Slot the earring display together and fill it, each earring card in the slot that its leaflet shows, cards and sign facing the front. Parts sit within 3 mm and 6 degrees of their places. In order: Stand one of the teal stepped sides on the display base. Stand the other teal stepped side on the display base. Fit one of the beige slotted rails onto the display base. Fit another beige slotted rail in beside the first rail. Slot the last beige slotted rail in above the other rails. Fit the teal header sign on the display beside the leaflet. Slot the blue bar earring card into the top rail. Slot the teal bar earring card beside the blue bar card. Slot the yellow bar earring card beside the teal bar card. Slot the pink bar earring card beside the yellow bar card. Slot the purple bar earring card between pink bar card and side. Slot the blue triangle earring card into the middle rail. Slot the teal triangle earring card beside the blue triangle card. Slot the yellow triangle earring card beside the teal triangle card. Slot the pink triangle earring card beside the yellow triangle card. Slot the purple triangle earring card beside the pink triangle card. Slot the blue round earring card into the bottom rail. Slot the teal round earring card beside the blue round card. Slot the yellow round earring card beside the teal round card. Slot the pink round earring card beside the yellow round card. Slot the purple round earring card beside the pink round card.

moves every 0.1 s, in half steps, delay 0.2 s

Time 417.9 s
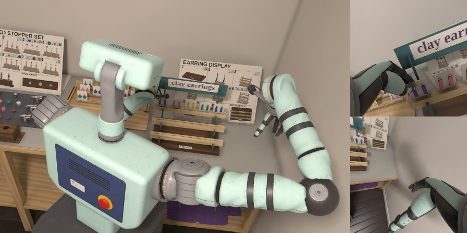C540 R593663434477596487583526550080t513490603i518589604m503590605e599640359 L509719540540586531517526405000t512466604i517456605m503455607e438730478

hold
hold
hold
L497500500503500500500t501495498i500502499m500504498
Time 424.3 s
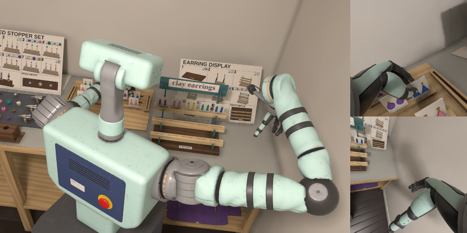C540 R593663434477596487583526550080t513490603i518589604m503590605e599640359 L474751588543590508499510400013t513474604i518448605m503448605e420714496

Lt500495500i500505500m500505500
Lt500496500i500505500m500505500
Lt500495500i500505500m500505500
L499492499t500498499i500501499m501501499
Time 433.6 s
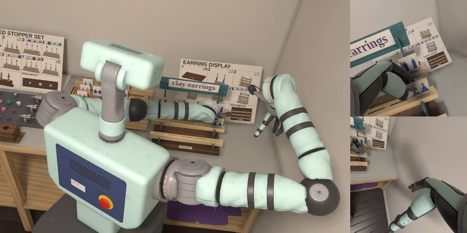C540 R593663434477596487583526550080t513490603i518589604m503590605e599640359 L574731525542589517512513402013t513473604i518448605m503448605e484691481

L490454487494518500500e476490535
L482448473493518501500e470500532
L462446453e465516527
L441446443499504504500e462530521
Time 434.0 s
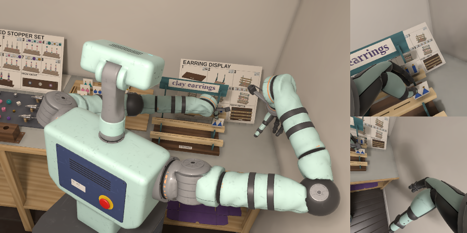C540 R593663434477596487583527550080t513490603i518589604m503590605e599640359 L573722521543590507500508400013t513474604i518448605m503448605e479690489

L421450457501500507500e456536518
L408458476501500507500e450538518
L401466497500500508500e443534520
L397474515500498508500e441530520
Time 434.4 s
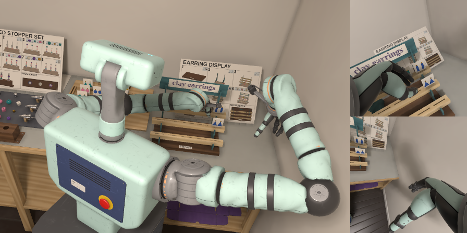C540 R593663434477596487582527550080t513490603i518589604m503590605e599640359 L557711512540591507498509400013t513474604i518448605m503448605e468698494

L397482527500498508500e438528520
L400488535499498510500e435522520
L401492542499498510500
L402496546501500510500
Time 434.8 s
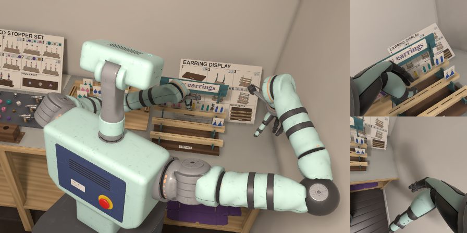C540 R593663434477596487582527550080t513490603i518589604m503590605e599640359 L535708517535593507498509400013t513474604i518448605m503448605e453704498

L404498551501500510500
L407500554500498508500e419498518
L408504555500498508500
L409506556500500508500
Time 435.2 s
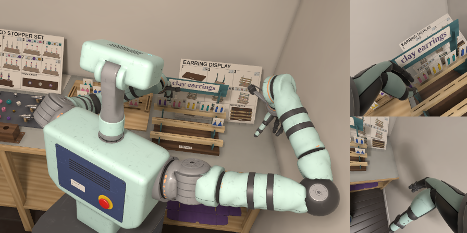C540 R593663434477596487582527550080t513490603i518589604m503590605e599640359 L514707528529595508497509400013t513474604i518448605m503448605e436706502

L411506558501500507500e425500501
L411506558501498507500e429502494
L412510559500498508500
L414510561501500507500
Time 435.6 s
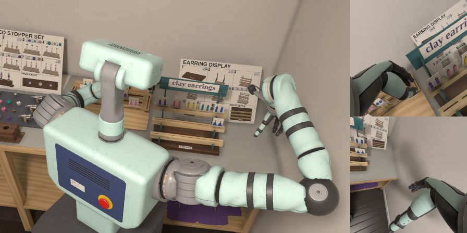C540 R593663434477596487583527550080t513490603i518589604m503590605e599640359 L494709541524597508497509400013t513474604i518448605m503448605e418706502

L415512559501500507500
L415514562501498507500
L416514563501498507500
L419516561501500507500
